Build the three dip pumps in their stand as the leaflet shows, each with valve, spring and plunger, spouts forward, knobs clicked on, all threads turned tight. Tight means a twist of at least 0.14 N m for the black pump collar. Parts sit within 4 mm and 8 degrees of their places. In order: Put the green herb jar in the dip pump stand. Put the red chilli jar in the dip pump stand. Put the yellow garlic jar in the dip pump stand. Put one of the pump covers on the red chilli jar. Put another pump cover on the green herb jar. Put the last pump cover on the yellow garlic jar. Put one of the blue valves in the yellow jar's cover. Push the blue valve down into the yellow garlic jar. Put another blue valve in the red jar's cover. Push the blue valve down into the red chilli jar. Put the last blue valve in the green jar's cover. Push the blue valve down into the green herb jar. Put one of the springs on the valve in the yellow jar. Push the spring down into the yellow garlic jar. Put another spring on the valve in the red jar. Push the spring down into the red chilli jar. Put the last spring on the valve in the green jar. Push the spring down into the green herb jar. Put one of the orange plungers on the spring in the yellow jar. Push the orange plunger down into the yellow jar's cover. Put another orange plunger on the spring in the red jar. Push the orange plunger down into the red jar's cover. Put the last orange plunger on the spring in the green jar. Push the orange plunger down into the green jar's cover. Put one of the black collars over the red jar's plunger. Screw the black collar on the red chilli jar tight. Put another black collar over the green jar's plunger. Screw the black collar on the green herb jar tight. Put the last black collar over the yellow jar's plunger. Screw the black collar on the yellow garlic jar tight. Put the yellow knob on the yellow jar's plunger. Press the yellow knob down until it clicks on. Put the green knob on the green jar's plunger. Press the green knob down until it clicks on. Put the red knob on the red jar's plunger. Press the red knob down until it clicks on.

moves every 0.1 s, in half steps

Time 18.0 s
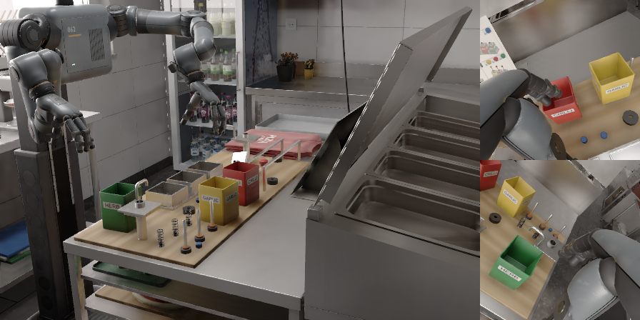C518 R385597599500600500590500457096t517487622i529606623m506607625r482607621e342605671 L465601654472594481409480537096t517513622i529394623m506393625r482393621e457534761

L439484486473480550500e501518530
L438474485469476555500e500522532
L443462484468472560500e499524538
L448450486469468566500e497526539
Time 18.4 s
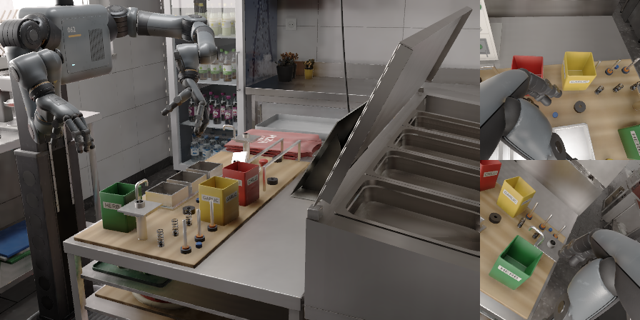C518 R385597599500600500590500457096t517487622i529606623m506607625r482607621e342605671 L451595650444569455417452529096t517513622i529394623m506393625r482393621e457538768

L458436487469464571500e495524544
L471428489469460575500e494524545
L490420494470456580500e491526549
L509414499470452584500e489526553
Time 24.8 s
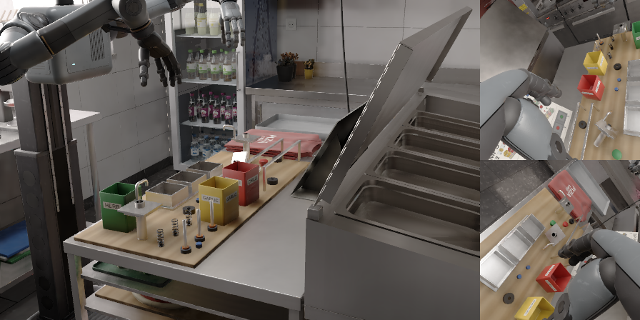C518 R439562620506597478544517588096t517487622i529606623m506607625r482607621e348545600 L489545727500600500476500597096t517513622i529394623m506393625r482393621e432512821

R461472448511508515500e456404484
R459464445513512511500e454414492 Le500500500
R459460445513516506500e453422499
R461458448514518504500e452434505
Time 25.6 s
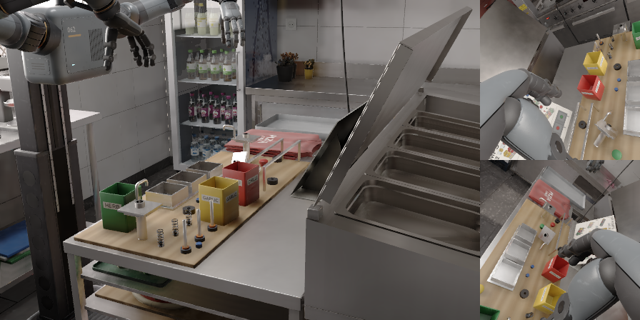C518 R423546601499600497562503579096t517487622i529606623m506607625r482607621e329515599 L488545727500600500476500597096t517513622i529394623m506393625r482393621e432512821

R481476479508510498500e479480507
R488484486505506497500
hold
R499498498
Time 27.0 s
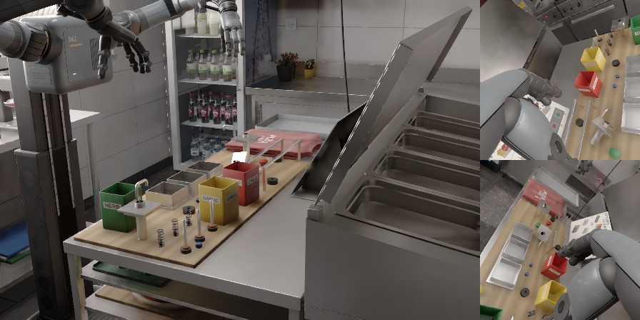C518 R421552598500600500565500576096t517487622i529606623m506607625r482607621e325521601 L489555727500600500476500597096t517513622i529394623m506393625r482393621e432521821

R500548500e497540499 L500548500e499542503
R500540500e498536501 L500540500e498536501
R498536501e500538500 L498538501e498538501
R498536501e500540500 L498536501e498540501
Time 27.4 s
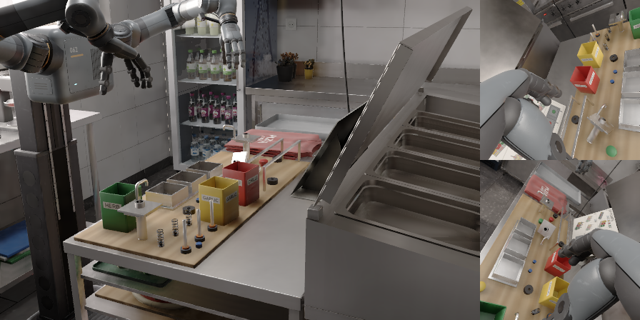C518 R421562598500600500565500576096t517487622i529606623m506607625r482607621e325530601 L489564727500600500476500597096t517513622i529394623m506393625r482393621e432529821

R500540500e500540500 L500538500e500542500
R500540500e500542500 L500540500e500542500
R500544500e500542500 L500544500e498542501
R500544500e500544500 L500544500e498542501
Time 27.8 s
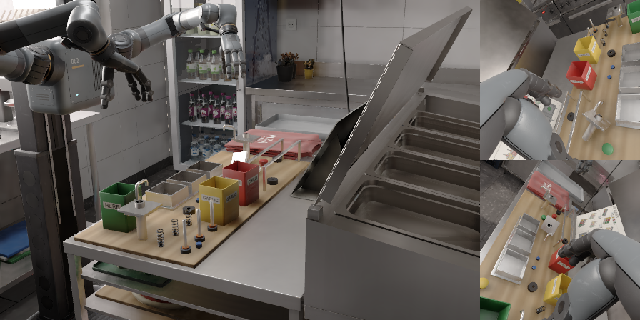C518 R421571598500600500565500576096t517487622i529606623m506607625r482607621e325539601 L489574727500600500476500597096t517513622i529394623m506393625r482393621e432538821

R500542500e500544500 L500542500e500544500
R500542500e500544500 L500542500e500544500
R500544500e500544500 L500544500e500544500
R500542500e500544500 L500542500e500544500
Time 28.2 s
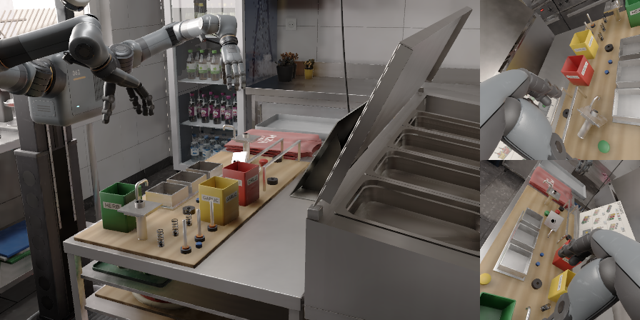C518 R421581598500600500565500576096t517487622i529606623m506607625r482607621e325548601 L489583727500600500476500597096t517513622i529394623m506393625r482393621e432548821

R498544501e500544500 L500544500e498544501
R498544501e500544500 L500544500e498544501
R500544500e500544500 L498544501e498546501
R500540500e500544500 L498542501e500546500
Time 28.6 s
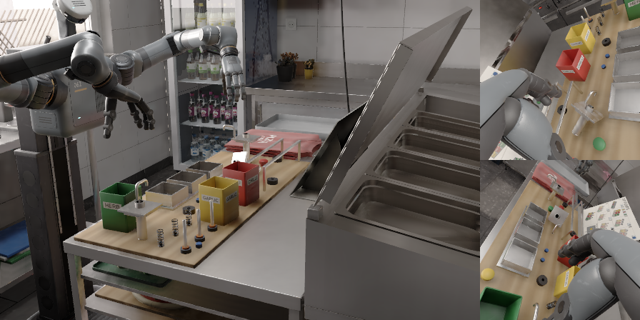C518 R421590598500600500565500576096t517487622i529606623m506607625r482607621e325558601 L488593727500600500476500597096t517513622i529394623m506393625r482393621e432558821

R500534500e502544499 L500534500e500544500
R500524500e502536499 L500524500e502534499
R500514500e502520499 L500512500e500518500
hold
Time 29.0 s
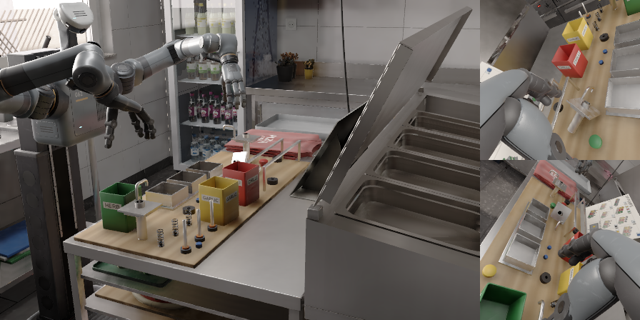C518 R421596598500600500565500576096t517487622i529606623m506607625r482607621e325565600 L489598727500600500476500597096t517513622i529394623m506393625r482393621e432565821

hold
hold
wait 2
L500502500
Rr501494501
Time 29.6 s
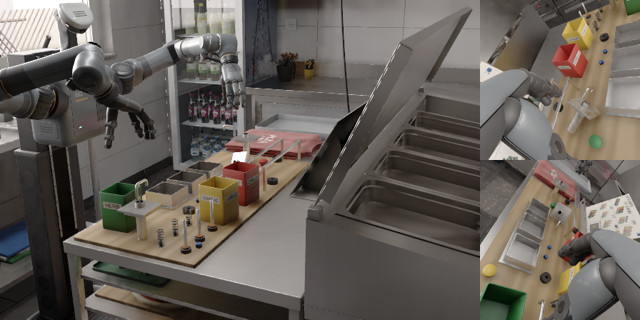C518 R421596598500600500565500576096t517487622i529606623m506607625r482607621e325565600 L489598727500600500476500597096t517513622i529394623m506393625r482393621e432565821

Rr503467498
Rr505439475
Rr504444454
Rr502468450
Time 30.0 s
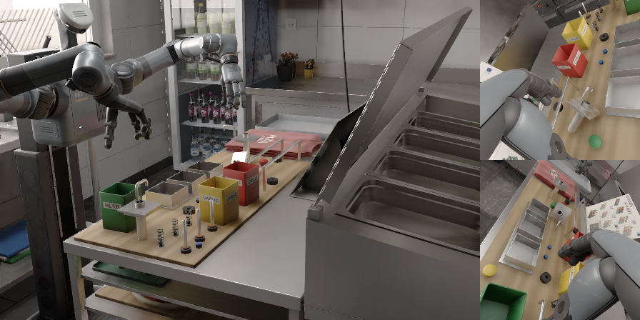C518 R421596598500600500565500576096t517487622i529606623m506607625r487549599e325565600 L489598727500600500476500597096t517513622i529394623m506393625r482393621e432565821

Rr500491471
hold
Rr500500495
R497508502500498500500r500500496
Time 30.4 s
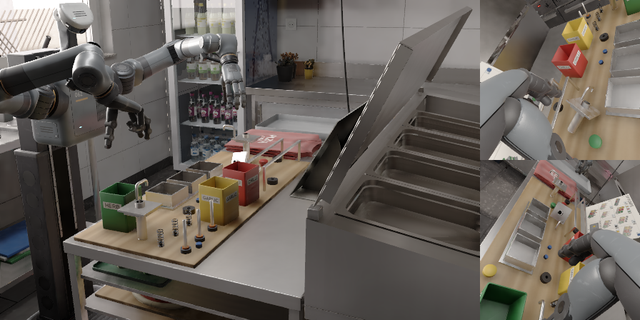C518 R421596598500600500565500576096t517487622i529606623m506607625r487540570e325565600 L489598727500600500476500597096t517513622i529394623m506393625r482393621e432565821

R490524503500492500500
R482546505500484500500
R474570508500474500500
R470586508500468500500
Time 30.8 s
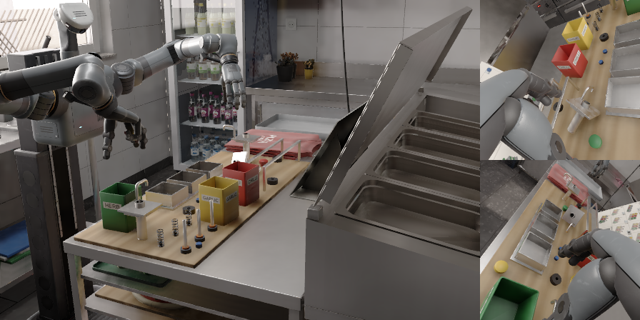C518 R418606599500600500555500583096t517487622i529606623m506607625r487540567e323566601 L488598727500600500476500597096t517513622i529394623m506393625r482393621e432565821

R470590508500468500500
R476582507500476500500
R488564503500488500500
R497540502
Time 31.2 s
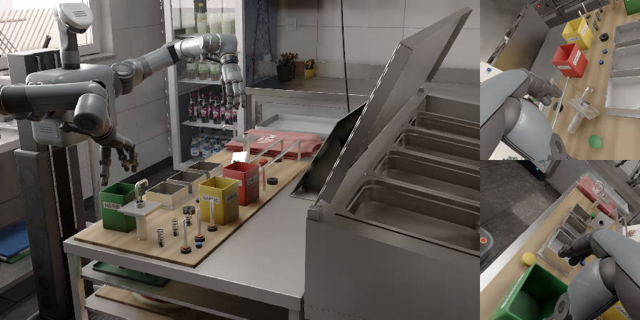C518 R413623600500600500540500592096t517487622i529606623m506607625r487540567e322570600 L489598727500600500476500597096t517513622i529394623m506393625r482393621e432565821

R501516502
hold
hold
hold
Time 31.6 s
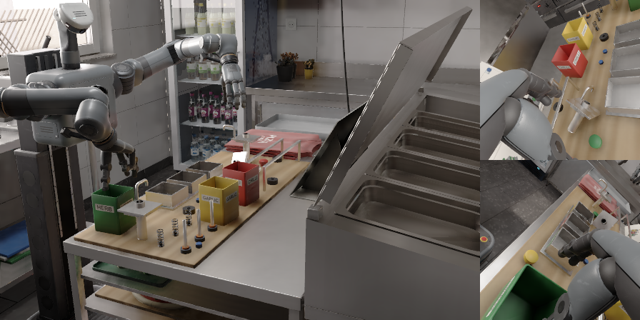C518 R413625601500600500540500592096t517487622i529606623m506607625r487540567e322570600 L489598727500600500476500597096t517513622i529394623m506393625r482393621e432565821

hold
R490492490
R480482481
R468480472498498501500
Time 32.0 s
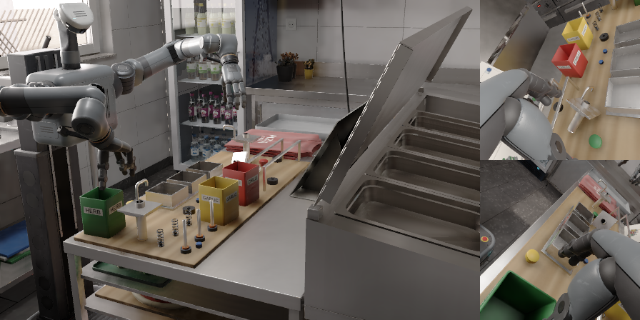C518 R411623599500600500540500592096t517487622i529606623m506607625r487540567e321569601 L489599727500600500476500597096t517513622i529394623m506393625r482393621e432565821

R463486468
R475506480
R491524492
R500522500
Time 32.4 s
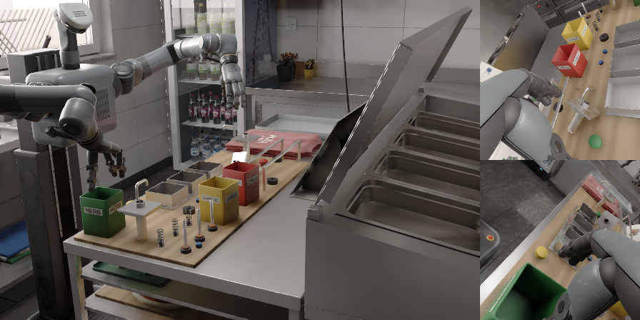C518 R405624594500600500539500592096t517487622i529606623m506607625r487540567e318567602 L488598727500600500476500597096t517513622i529394623m506393625r482393621e432565821

hold
hold
hold
hold
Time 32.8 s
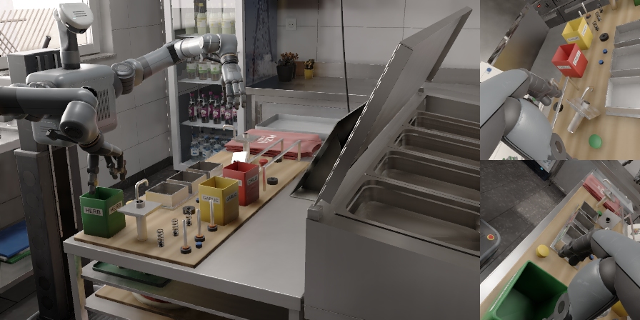C518 R406625594500600500539500592096t517487622i529606623m506607625r487540567e318568601 L489598727500600500476500597096t517513622i529394623m506393625r482393621e432565821

R495490496
R489482493
R485484490502498499500
R482492489
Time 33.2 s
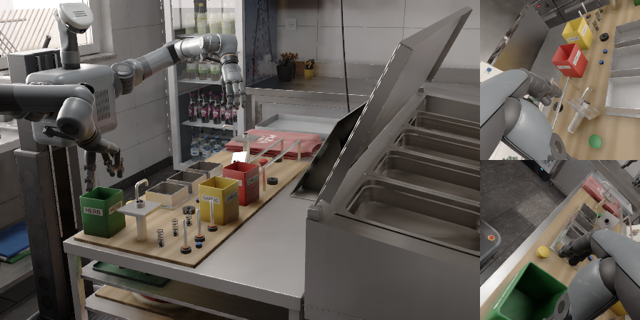C518 R404622593500600500539500592096t517487622i529606623m506607625r487540567e317567602 L489599727500600500476500597096t517513622i529394623m506393625r482393621e432565821

R489508493
R496520498
R500516500
R500506500
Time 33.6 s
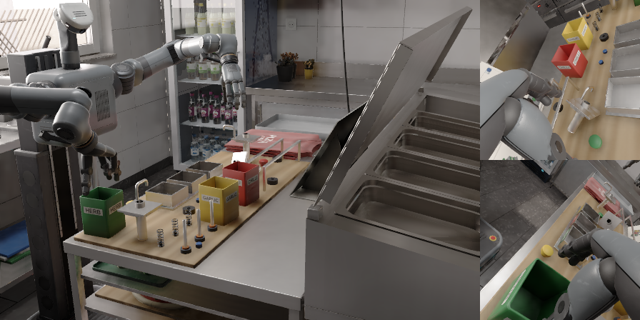C518 R402625592500600501538499592096t517487622i529606623m506607625r487540567e317567602 L489599727500600500476500597096t517513622i529394623m506393625r482393621e432565821

hold
hold
R501512502
R501526502
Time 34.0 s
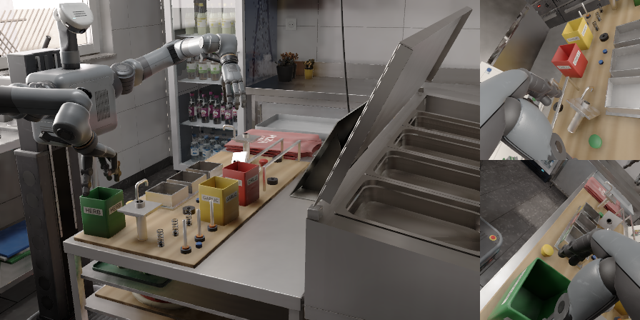C518 R402626592500600500538500592096t517487622i529606623m506607625r487540567e317567602 L488598727500600500476500597096t517513622i529394623m506393625r482393621e432565821

R501534502498500501500
R500534500
R498526501
R498518501
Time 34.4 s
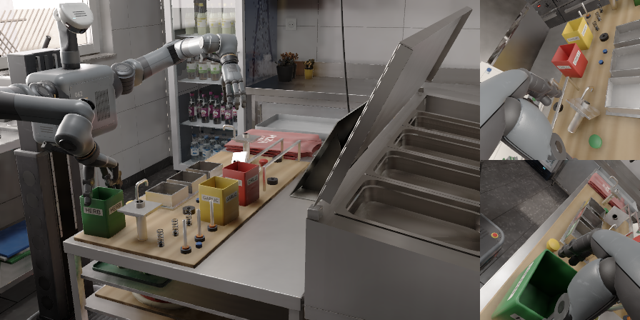C518 R402633592500600500538500592096t517487622i529606623m506607625r487540567e317569602 L489599727500600500476500597096t517513622i529394623m506393625r482393621e432565821

R500510500
hold
hold
hold
Rt500505502i499495501m500494500
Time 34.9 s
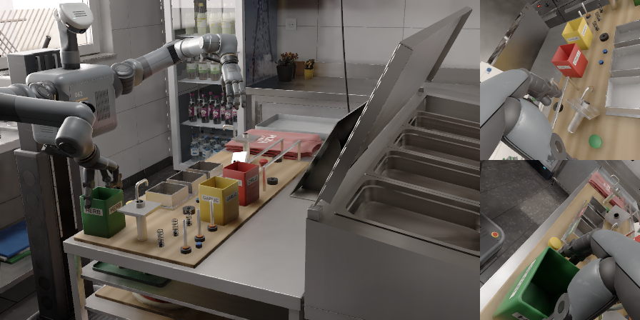C518 R402634592500600500538500592096t517487622i529606623m506607625r487540567e317569601 L489599727500600500476500597096t517513622i529394623m506393625r482393621e432565821

Rt500511502i499489501m500489500
Rt500511502i499489501m500488500
Rt500510500i499490500m500488500
Rt500499500i500501500m500495500
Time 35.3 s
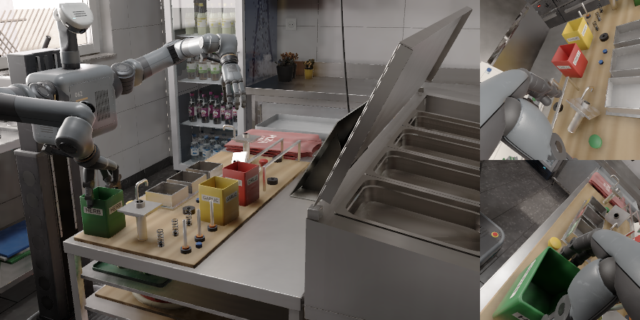C518 R402634592500600500538500592082t517497624i528595625m506595625r487540567e317569601 L489598727500600500476500597096t517513622i529394623m506393625r482393621e432565821

Rt500502500i500499500m500499500
Rt500512502i500496501m500497500r500500498
Rt501521502i499490501m500493500r500500497
Rt501521502i499490501m500491500
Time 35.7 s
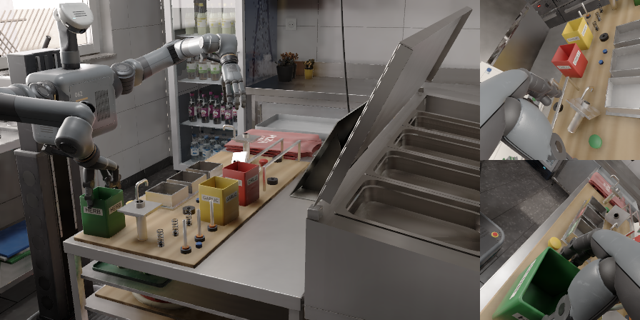C518 R402634592500600500538500592080t517498624i528595625m506595625r487540565e317569601 L489598727500600500476500597096t517513622i529394623m506393625r482393621e432565821

Rt501521501i499489501m500490500r500500497
Rt501520501i499488501r500500497
hold
Rr500500497
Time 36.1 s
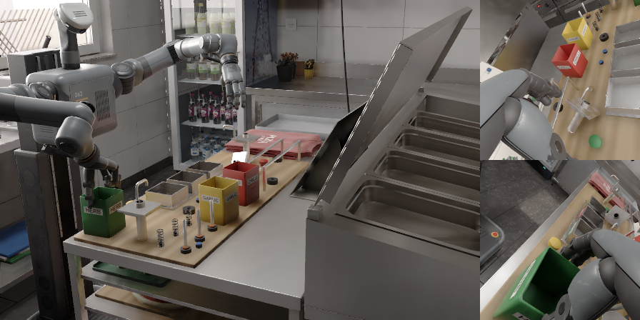C518 R402634592500600500538500592079t517499624i528594625m506595625r487540561e317569601 L489598727500600500476500597096t517513622i529394623m506393625r482393621e432565821

R500492500
R500478500
R506464510r500501498
R517456529501502497500
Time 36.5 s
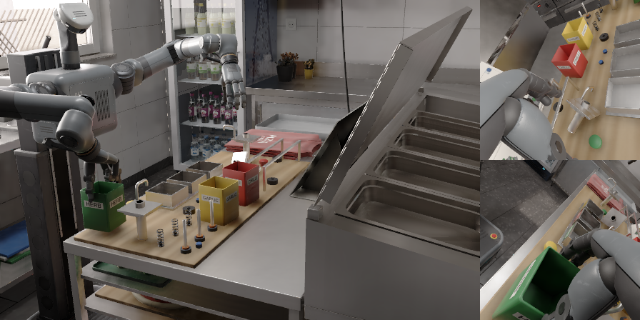C518 R403629594500600500538500592079t517499624i528594625m506594625r487541559e317568602 L489598727500600500476500597096t517513622i529394623m506393625r482393621e432565821

R533456550
R546466568501504497500m500489499r500501498e511494498
R554474578501504495500
R557476580501504495500
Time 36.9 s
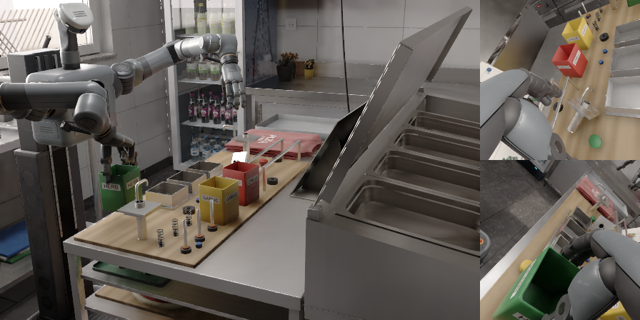C518 R414622609503600500541499591079t517499624i528594625m506594625r487542557e319567602 L489599727500600500476500597096t517513622i529394623m506393625r482393621e432565821

R556476581501504495500
R553476580501504495500
R553476580501504495500
R556476581501504495500
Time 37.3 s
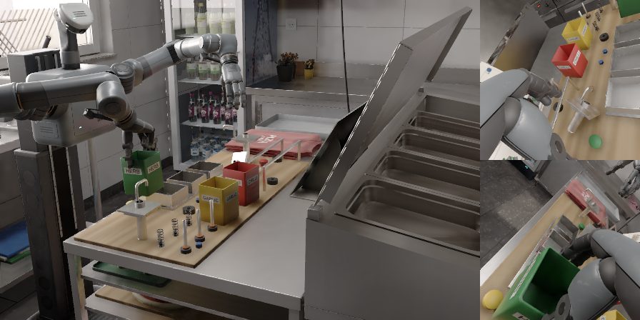C518 R426617626506600500544497590079t517499624i528594625m506594625r487542556e326570599 L488598727500600500476500597096t517513622i529394623m506393625r482393621e432565821

R556478581503504494500e544510493
R555478579503504494500
R543492563501504495500
R523518535
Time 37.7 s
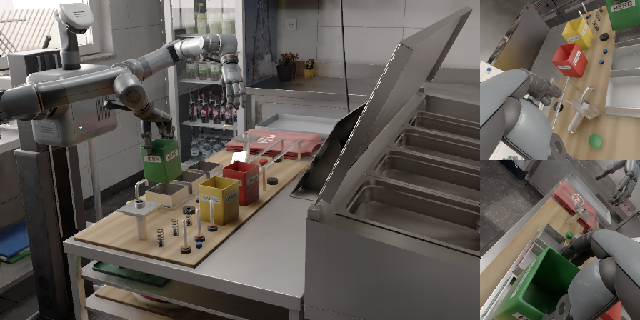C518 R437614641510600501546495589079t517499624i528594625m506594625r487542556e337573598 L489599727500600500476500597096t517513622i529394623m506393625r482393621e432565821

R507526512
hold
R499502498
hold
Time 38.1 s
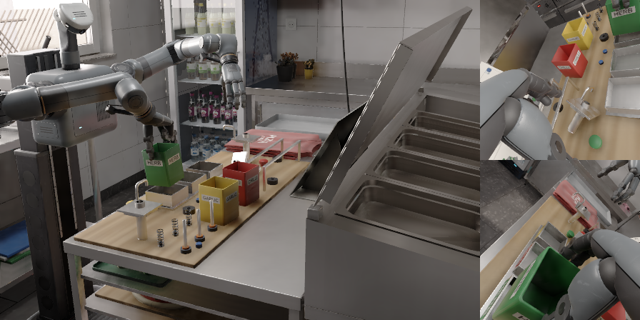C518 R437617642510599501546494588079t517499624i528594625m506594625r487542556e338574598 L488598727500600500476500597096t517513622i529394623m506393625r482393621e432565821

hold
R500502500
R501508497502498496500
R500510496504496495500
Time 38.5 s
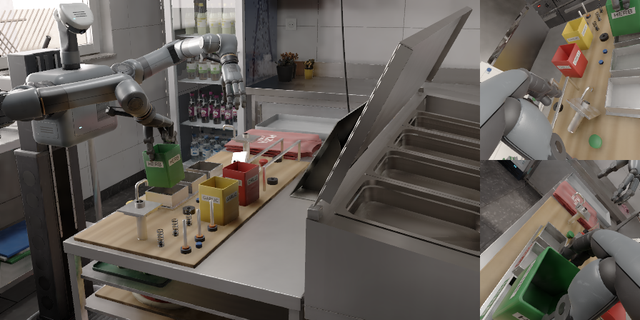C518 R437618642512599503545492589079t517499624i528594625m506594625r487542556e337575598 L489599727500600500476500597096t517513622i529394623m506393625r482393621e432565821

R500510496
R500510500
R501510502
R500510500
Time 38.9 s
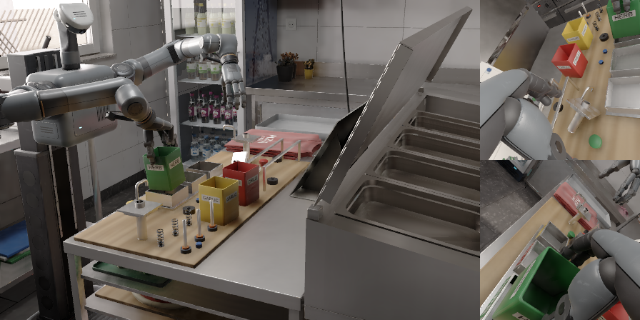C518 R437621641512599503545491589079t517499624i528594625m506594625r487542556e337576598 L489599727500600500476500597096t517513622i529394623m506393625r482393621e432565821

R500510500
R497510499
R495508499
R492504498
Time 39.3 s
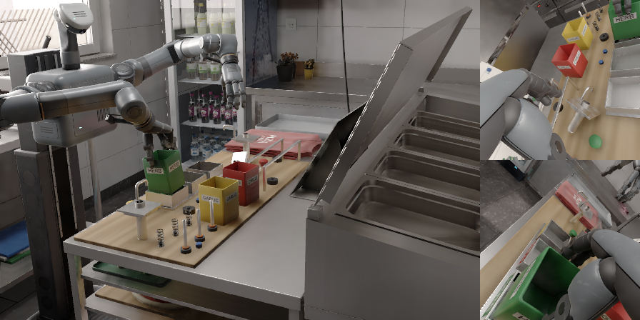C518 R437623641512599503545492589079t517499624i528594625m506594625r487542556e337576598 L489599727500600500476500597096t517513622i529394623m506393625r482393621e432565821

R493504500
R496506500
R499508498
R502510499499500503500
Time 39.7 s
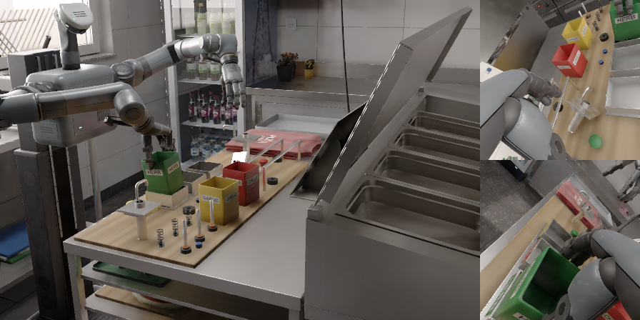C518 R436624641512599503544491589079t517499624i528594625m506594625r487542556e336576598 L489598727500600500476500597096t517513622i529394623m506393625r482393621e432565821

R504510500
R505508501499500505500
R506508503499500505500
R508508502499500505500
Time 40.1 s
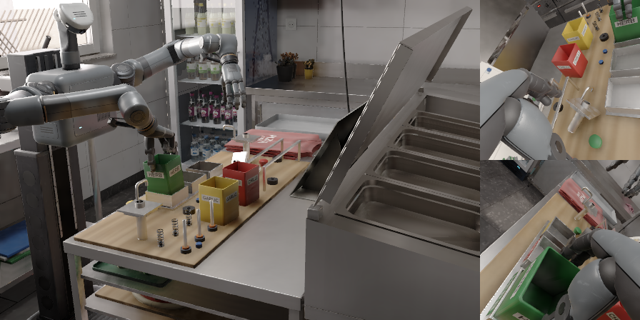C518 R437627641508600503545494589079t517499624i528594625m506594625r487542556e339578597 L489599727500600500476500597096t517513622i529394623m506393625r482393621e432565821

R506508503497500506500
R506508503
R506508503498500504500
R505508501499500505500t502520501r500501500
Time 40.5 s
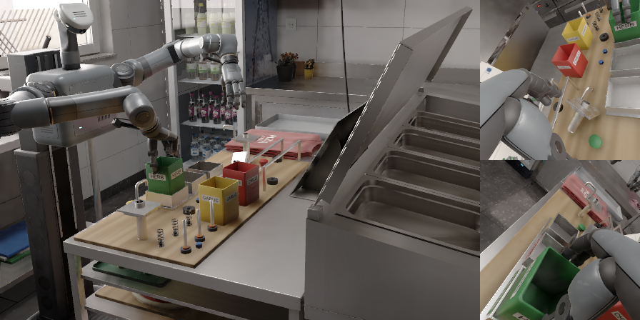C518 R439629642504600501545497589079t517499624i528594625m506594625r487542556e342579598 L489598727500600500476500597096t517513622i529394623m506393625r482393621e432565821

R505508501
R504510502499500503500
R501510502
R500510500
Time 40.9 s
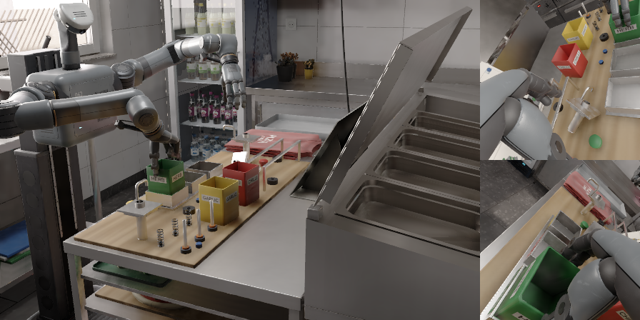C518 R439631642502600500545499589079t517499624i528594625m506594624r486543556e344580598 L489599727500600500476500597096t517513622i529394623m506393625r482393621e432565821

R500510500
R500510500
R500508500
hold
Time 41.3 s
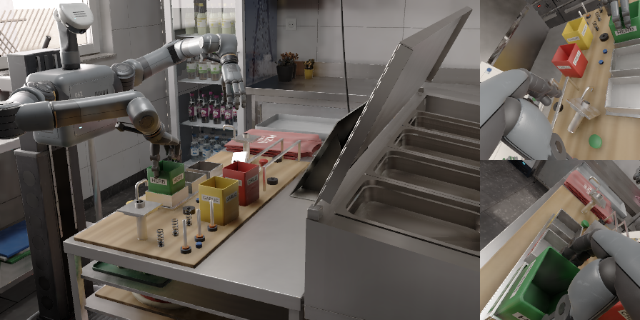C518 R440632642503600500545499589079t517499624i528594625m506594624r486543556e344581598 L489598727500600500476500597096t517513622i529394623m506393625r482393621e432565821

R500500500
hold
R499500498
hold
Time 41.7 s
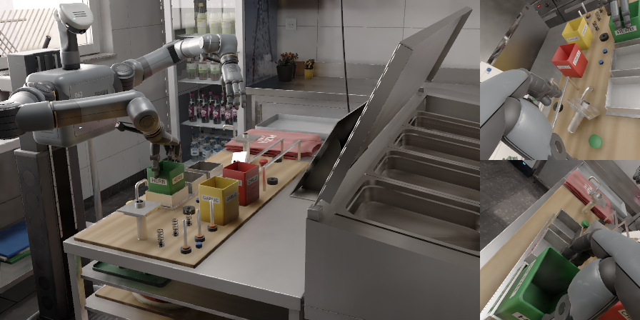C518 R440632642502600500545499589079t517499624i528594625m506594624r486543556e345581598 L489599727500600500476500597096t517513622i529394623m506393625r482393621e432565821

R498500501
hold
Rt502518501i499490501m500491500
Rt501508501i500496500m500496500
Rt500499500i500501500m500501500
Rt500499500
Rt500498500i500502500m500502500
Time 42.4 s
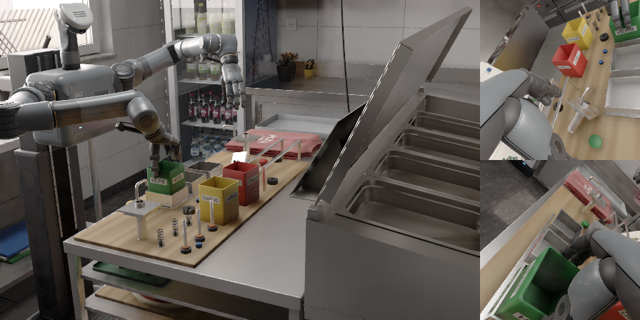C518 R440632642502600500545499589083t517497624i528596625m506596625r486543556e344581598 L489599727500600500476500597096t517513622i529394623m506393625r482393621e432565821

Rt500498500i500502500m500502500
R497500499t500497500i500504500m500504500
Rt500494499i500504500m500508500r500498504
Ri500503500r500499505
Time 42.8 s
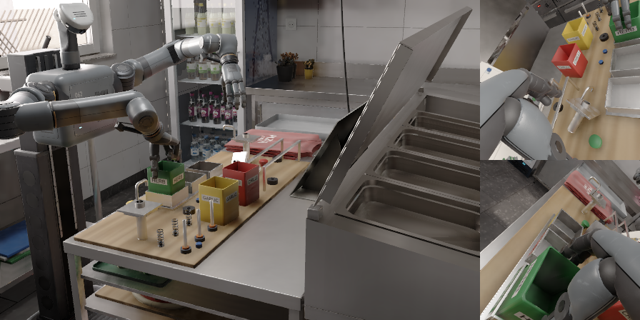C518 R439632642503600500545498589093t517492623i529601625m506602625r487542558e344581598 L489598727500600500476500597096t517513622i529394623m506393625r482393621e432565821

Ri500504500r500499505
Rm500501500r500499506
Rr500499505
Rr500499504
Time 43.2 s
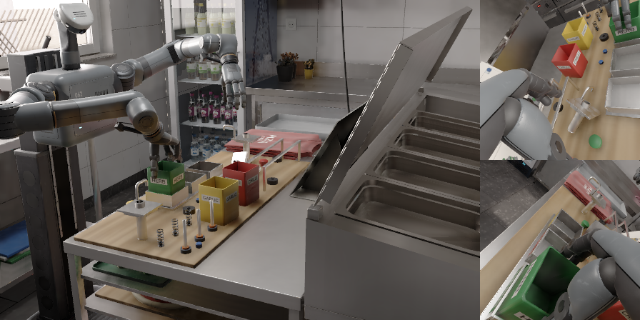C518 R439632642503600500545498589096t517490623i529604624m506605625r487540565e344581598 L489599727500600500476500597096t517513622i529394623m506393625r482393621e432565821

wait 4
Lr500504501
Lr502523499
Lr505557482
Lr505560457
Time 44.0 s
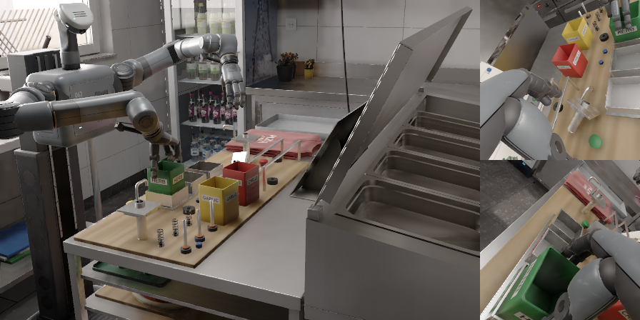C518 R439632642503600500545498589096t517490623i529604624m506605625r487540566e344581598 L489598727500600500476500597096t517513622i529394623m506393625r484420620e432565821

Lr503540448
hold
hold
Lr500500495
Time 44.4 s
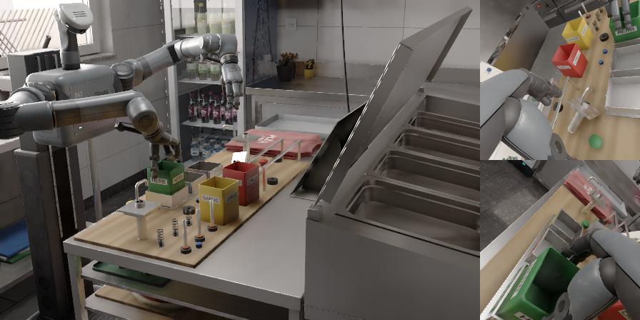C518 R439632642503600500545498589096t517490623i529604624m506605625r487540566e344581598 L489598727500600500476500597096t517513622i529394623m506393625r487460569e432565821

R500496500 L498502497501500497500t500496501i500503501m500504500
R500480500 L497506486500498493500t500491502i499509501m500509500
R500460500500502500500 L494516473504494486500t500489501i499511501m500512500
R502440499499508503500 L491526457508490477500t500488501i499512500m500512500
